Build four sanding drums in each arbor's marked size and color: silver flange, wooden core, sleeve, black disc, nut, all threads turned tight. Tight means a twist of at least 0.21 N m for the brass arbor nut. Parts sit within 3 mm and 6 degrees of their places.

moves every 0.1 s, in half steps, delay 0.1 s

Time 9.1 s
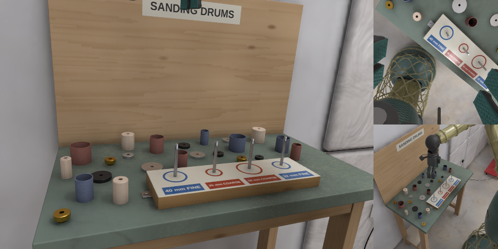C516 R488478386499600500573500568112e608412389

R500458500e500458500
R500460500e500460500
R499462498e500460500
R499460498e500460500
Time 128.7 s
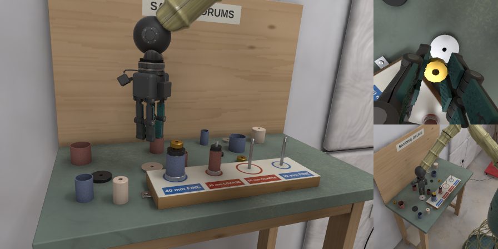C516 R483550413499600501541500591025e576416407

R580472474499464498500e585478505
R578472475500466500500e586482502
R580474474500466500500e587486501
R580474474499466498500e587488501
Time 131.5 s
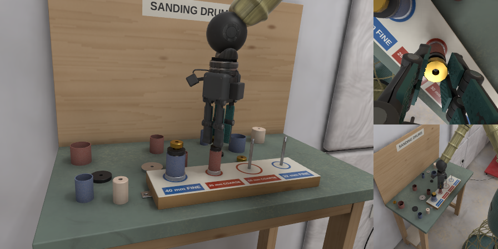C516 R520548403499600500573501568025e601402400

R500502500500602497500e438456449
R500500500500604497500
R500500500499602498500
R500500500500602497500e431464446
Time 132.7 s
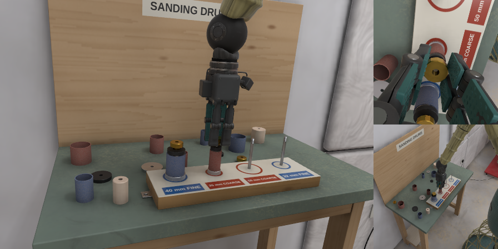C516 R519548403499600500502500400025e562385367

R500500500500602500500
R500500500499594498500e452500458
R501500502499558498500
R501500502502520499500
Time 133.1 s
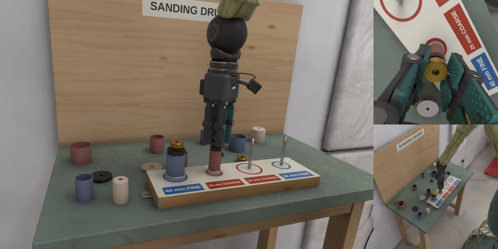C516 R519548403499600500442500418025e553385359

hold
hold
R500500500500498500515
hold
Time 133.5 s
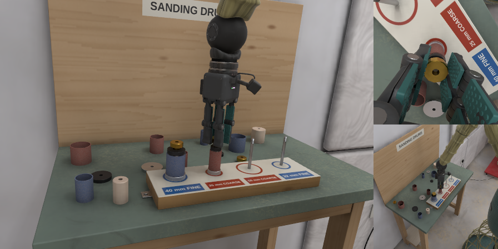C516 R519548403499600500441500419030e553385358

R500500500
hold
R499500498502492499500
R500500500500454500500
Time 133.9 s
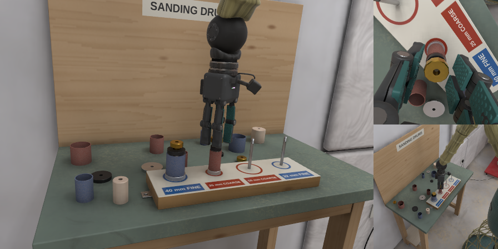C516 R519549403499600501443500418040e553385358

R500500500500412500500e548500542
R501500502500392500500
R500500500500388500500
R499498498500392500500e559508551
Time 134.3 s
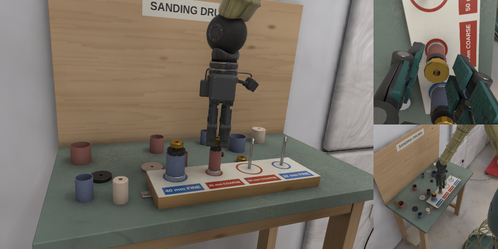C516 R520549404499600501513501401040e563385367

R499498498500390500500
R500500500500390500500
R502500499500392500500e564520557
R499500498498390501500
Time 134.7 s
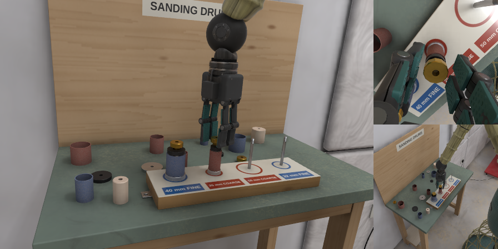C516 R519548403500600501582501442040e576388379

R500500500498390501500
R500502500500392500500e567534558
R499500498500392500500
R499500498500390500500e568544559
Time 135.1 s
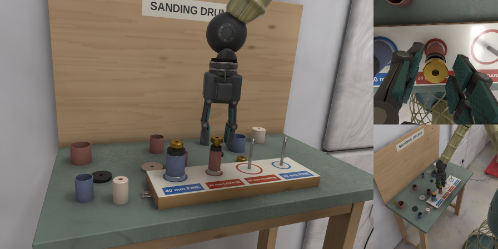C516 R519549403500600500598500521040e592396392

R500500500500390500500
R500500500500390500500e561550552
R499500498501390502500
R499500498500390500500e553552545
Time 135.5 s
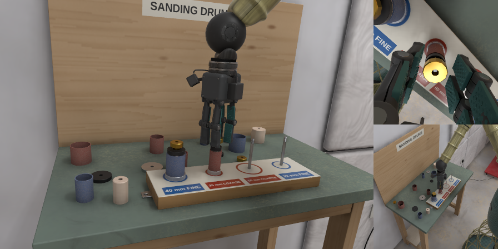C516 R519549403499600501550500587040e604406403

R500500500500390500500
R500500500498390501500e543548535
R499500498500392500500e538546532
R499500498500394500500
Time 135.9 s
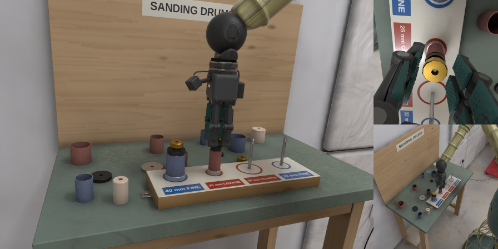C516 R519548404499600500470499595040e614417411

R499500498500394500500e528540524
R499498498500394500500
R500500500500396500500e524534519
R500500500500396500500
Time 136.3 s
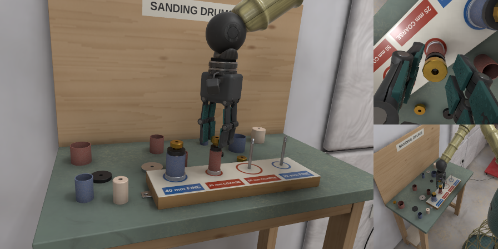C516 R519548404500600501411500546040e619425416

R499500498500394500500e520534517
R499500498501394502500
R500500500498394501500
R500500500500422500500e513522511
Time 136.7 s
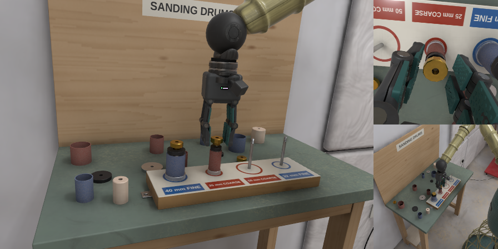C516 R520549404499600500405500469040e623431419

R499500498500464500500
hold
R499498498500500500476
hold
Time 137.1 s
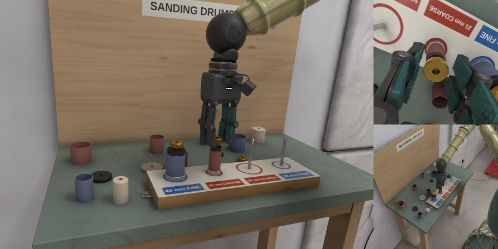C516 R519549404499600500411500454039e623433420

hold
hold
hold
R499500498500528500500e481464484
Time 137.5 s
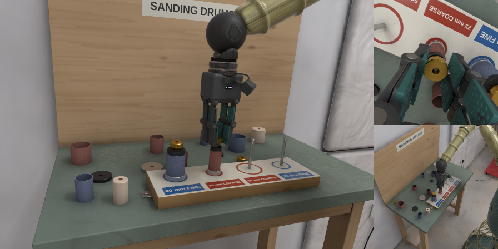C516 R519548404499600500411500454027e623433420

R499500498500570500500e467442472
R499500498500598500500
R499500498500606500500
R499500498500606500500e475462479
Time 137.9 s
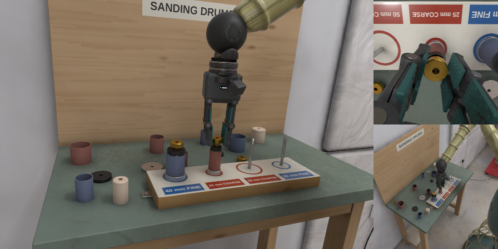C516 R520548404499600500401499516027e617421414

R499500498500604500500
R499500498500606500500e471462477
R499500498500610500500
R499500498499610498500e462456468
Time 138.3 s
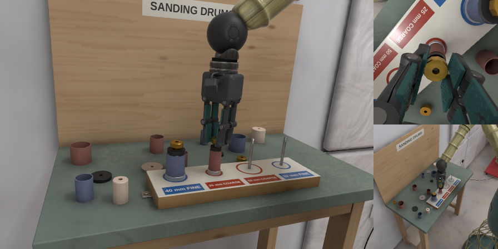C516 R520548404499600500443499582027e611413409

R497500500499610498500e457454465
R497500500499612498500e452452461
R497500500499610498500e447452457
R497500500499610498500e443452453
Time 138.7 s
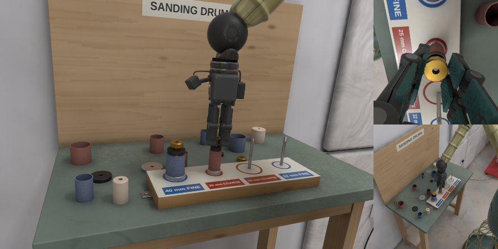C516 R520549403499600500512500599027e604405403

R497500500499612498500e438454449
R497500500502612499500e434456444
R498500501502610499500
R498500501500612500500
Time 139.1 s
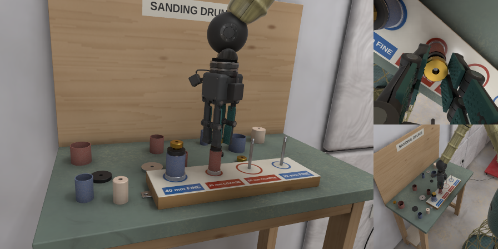C516 R520549403499600500587501550027e588393389

R498500501500610497500
R498500501500610497500e428472442
R500500503500612497500
R500500503500612497500
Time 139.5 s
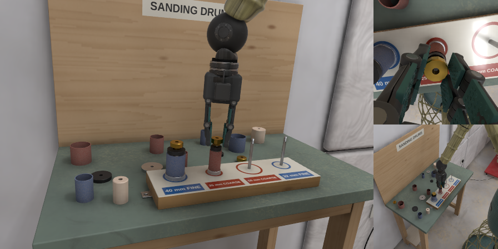C516 R519549403499600500595501469027e574387377

R500500503500608497500
R500500503500610497500e438490446
R501498502500610497500
R501498502500610497500
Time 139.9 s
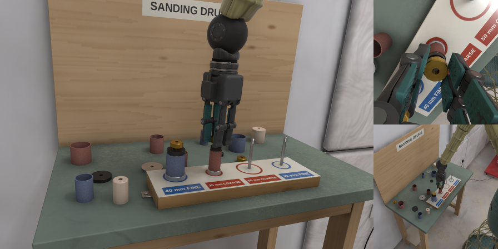C516 R519549403498600500541501409027e561385365

R501498502499610496500e438500449
R501498502498610497500
R501498502499610498500
R503498500499594498500
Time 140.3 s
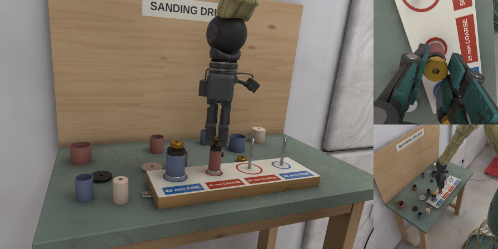C516 R519549403499600500461500408027e549385355

R503498500499552498500
hold
R503498500
hold
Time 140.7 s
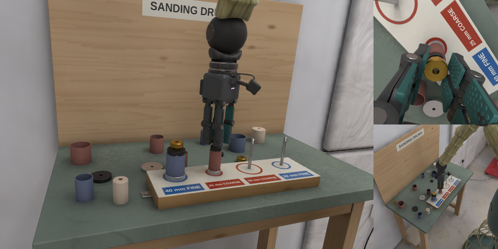C516 R519549403499600500441500419027e545386351

R503498500499500498513
hold
R502498499500498500500
R499500498
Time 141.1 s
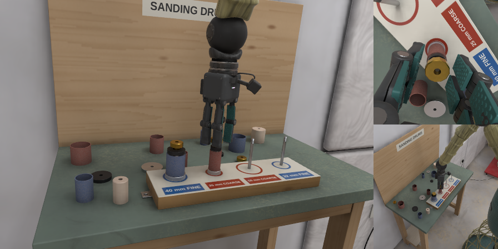C516 R520548404499600500441500419040e545386351

R499500498500482500500
R499500498500440500500e531496529
R502500499500406500500
R502500499500392500500e555496549
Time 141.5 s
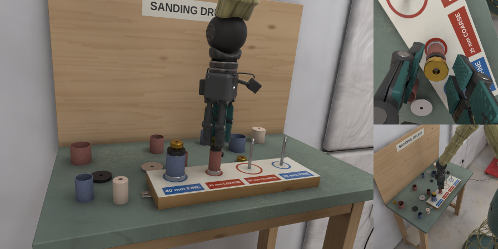C516 R519548403499600500476500403040e551385356

R500500500500390500500
R497500500500392500500
R499500498500392500500e557504550
R500500500500392500500
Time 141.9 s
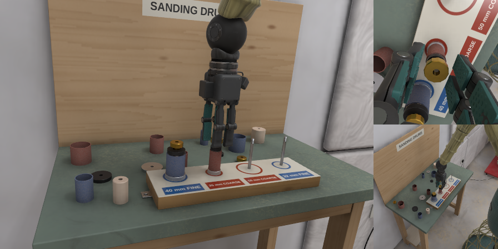C516 R519549403500600500555501417040e562385367

R500500500500392500500
R500500500500394500500e561512552
R499498498500390500500
R500498500498392501500
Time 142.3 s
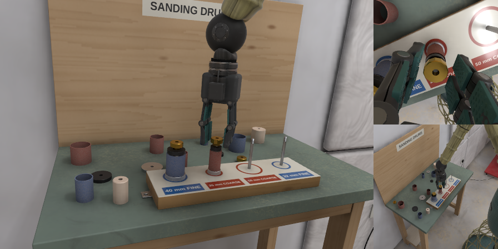C516 R519549403500600501596501474040e572387375

R502500499498392501500e568528559
R499502498500392500500e568532559
R499500498501392502500
R499500498501392502500e568542559
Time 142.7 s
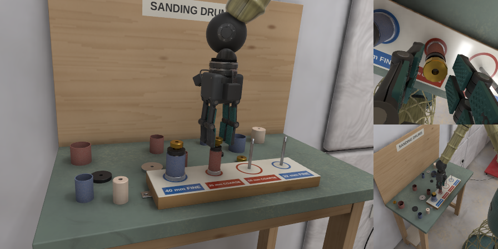C516 R519549403499600500579500562040e590394391

R500500500500394500500
R500500500500392500500
R497500500500392500500e558552549
R499500498500390500500
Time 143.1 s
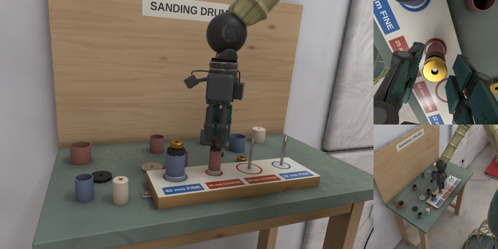C516 R519548404499600501510499600040e603405402

R502500499500392500500e548550542
R499498498500392500500
R499500498500392500500e539548533
R499500498500390500500
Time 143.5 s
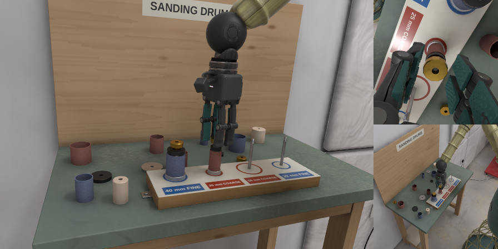C516 R520548404500600501442499581040e610412409

R500500500500392500500e532544526
R500500500500394500500
R499500498498396501500
R499500498498396501500e524536519
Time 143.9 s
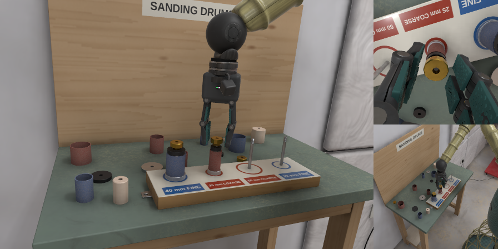C516 R519549404500600500400499504040e618423415

R499500498500408500500
R500500500501444502500
hold
R499498498500498500500
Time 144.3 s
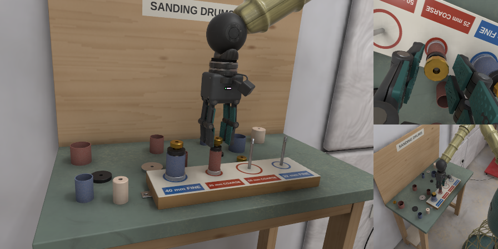C516 R520549404499600500408499461040e621427417

R499500498500500500476
R499500498
hold
hold
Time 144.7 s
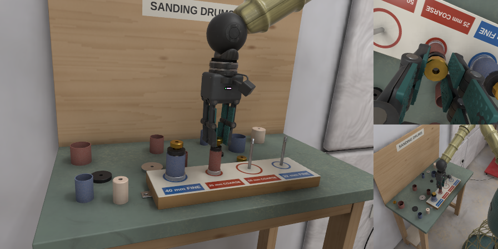C516 R520549403499600500408499461026e621427417

R500498500500510500500
R500498500500548500500e491492494
R499498498500586500500
R499498498499602498500e478468484
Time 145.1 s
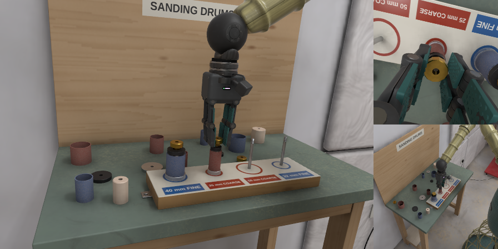C516 R520549403499600500400499494025e619425416

R499498498499604498500e477468482
R499498498500606500500
R499498498502606499500e469460475
R499498498500610497500
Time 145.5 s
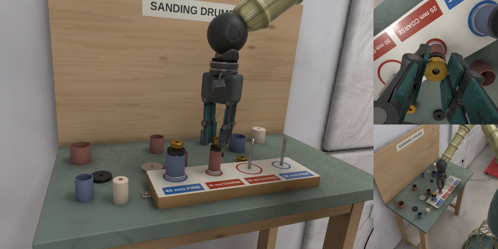C516 R520549403499600501426499567025e614417412

R498498501499608498500
R498498501500608500500e461454467
R498498501500608500500
R498498501499610498500e452452458
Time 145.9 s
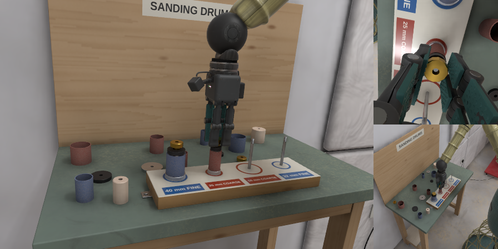C516 R520549403499600500498500600025e606407404

R498498501500608497500e447450455
R498498501500608497500
R500498500502610499500e435450446
R500498500502610499500
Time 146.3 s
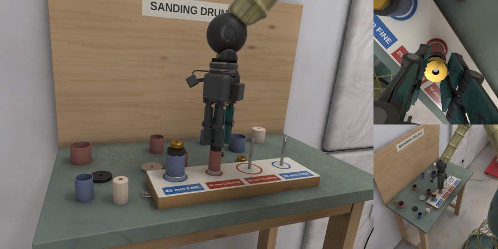C516 R520549403499600500572501569025e593397394

R500498500500608497500
R500498500500608497500e430464438
R500498500502610499500
R500498500502608499500
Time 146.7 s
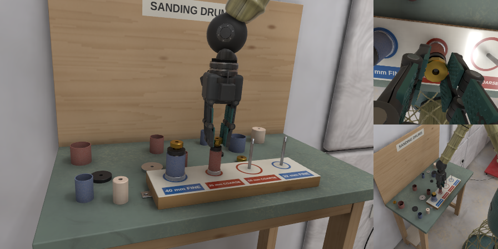C516 R519549403499600500600501494025e579389381

R500498500500608497500e434478444
R500498500500608497500
R500496500500610497500
R500496500500608497500e439490448
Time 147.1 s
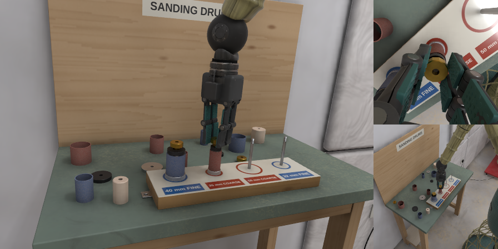C516 R519549403498600500564501423025e566385370

R500496500500608497500
R501496502499608498500
R501496502499608498500
R501496502500608497500e442502448
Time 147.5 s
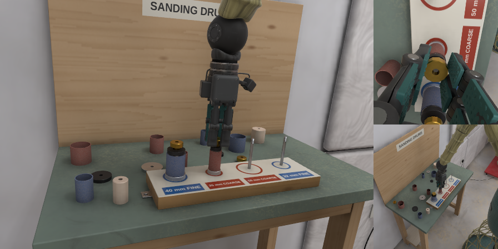C516 R519549403498600500498500400025e557385362

R500496500500604497500
R500496500499568498500
R501496502499524498500
R501496502
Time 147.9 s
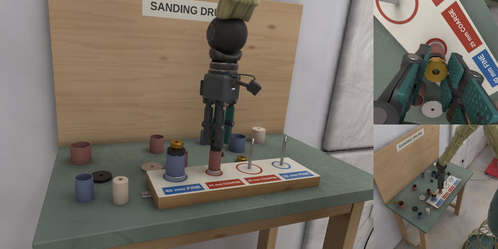C516 R519549403499600500441500419025e546386354

hold
R501496502502500499515
hold
hold
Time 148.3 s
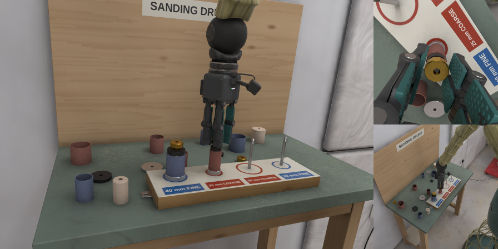C516 R519548404499600501440500420040e546385352

hold
R499500498500494500500
R499500498500458500500
R500500497500416500500
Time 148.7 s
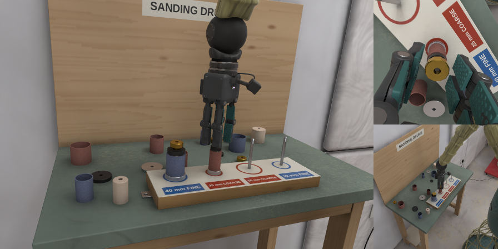C516 R519548404499600501451501413040e548385354

R502500499498396501500e558496549
R500500500497392500500e562498554
R500500500500392500500
R499500498500392500500
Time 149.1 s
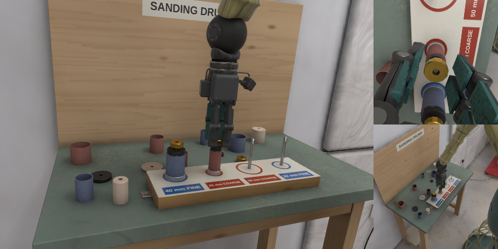C516 R520549404499600500529501404040e560385364

R499498498500394500500e555506549
R500498500500392500500
R501500502500394500500e561514552
R499500498500394500500
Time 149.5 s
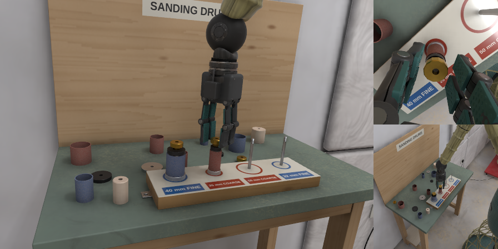C516 R520549404500600501589500455040e572387375

R499500498498392501500
R499500498500392500500e569526561
R500500500501394502500
R500500500500394500500
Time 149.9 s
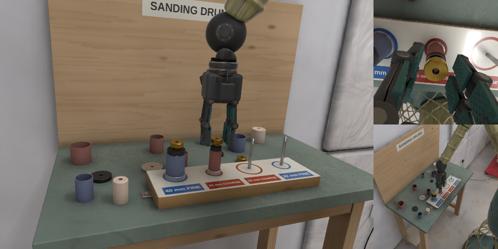C516 R519549404499600501594500534040e586392387

R499500498500392500500
R499500498500392500500e568548559
R500500500500392500500
R500500500498394501500
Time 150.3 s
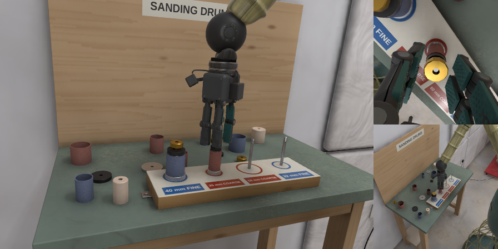C516 R520549404500600501540499592040e600402399

R499500498500394500500e554550547
R499500498500394500500
R499500498500392500500
R500500500500392500500e539546533
